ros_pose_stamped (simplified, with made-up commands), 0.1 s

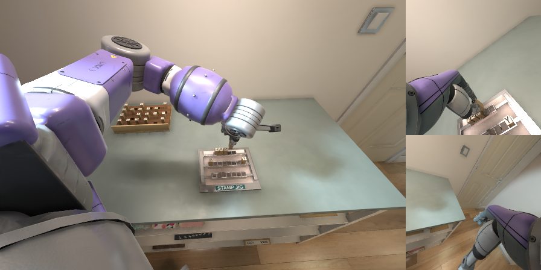R 441 -261 317, 0 0 -100, 100 0 0, 96, tips 15 -12 123, 21 106 124, 4 106 125, -13 107 122. L 473 252 95, 0 0 -100, -65 -76 0, 3, tips 16 -34 124, 16 -59 125, 6 -46 63, -10 -43 56. Base. Head 46 47. Camera 144 57 525, 47 49 -74, 72 -69 0
right_pose: {position: {x: 0.4405, y: -0.2610, z: 0.3166}, orientation: {x: -0.707, y: -0.707, z: 0.000, w: 0.000}}
right_gripper: {position: 0.0960}
right_thumb: {thumb_x: 0.0150, thumb_y: -0.0120, thumb_z: 0.1231}
right_index: {index_x: 0.0211, index_y: 0.1056, index_z: 0.1242}
right_middle: {middle_x: 0.0040, middle_y: 0.1063, middle_z: 0.1253}
right_ring: {ring_x: -0.0125, ring_y: 0.1067, ring_z: 0.1216}
left_pose: {position: {x: 0.4734, y: 0.2521, z: 0.0950}, orientation: {x: 0.938, y: -0.348, z: -0.001, w: 0.000}}
left_gripper: {position: 0.0030}
left_thumb: {thumb_x: 0.0159, thumb_y: -0.0341, thumb_z: 0.1240}
left_index: {index_x: 0.0165, index_y: -0.0586, index_z: 0.1254}
left_middle: {middle_x: 0.0063, middle_y: -0.0456, middle_z: 0.0628}
left_ring: {ring_x: -0.0099, ring_y: -0.0429, ring_z: 0.0557}
base: {forward: 0.0000, left: 0.0000, turn_left: 0.000}
head: {pan: 0.804, tilt: 0.828}

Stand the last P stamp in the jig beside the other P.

left_pose: {position: {x: 0.4720, y: 0.2507, z: 0.0810}, orientation: {x: 0.937, y: -0.348, z: -0.001, w: 0.000}}
left_gripper: {position: 0.0000}
left_thumb: {thumb_x: 0.0171, thumb_y: -0.0421, thumb_z: 0.1218}
left_index: {index_x: 0.0175, index_y: -0.0510, index_z: 0.1229}
left_middle: {middle_x: 0.0063, middle_y: -0.0448, middle_z: 0.0634}
left_ring: {ring_x: -0.0099, ring_y: -0.0421, ring_z: 0.0564}
head: {pan: 0.802, tilt: 0.828}
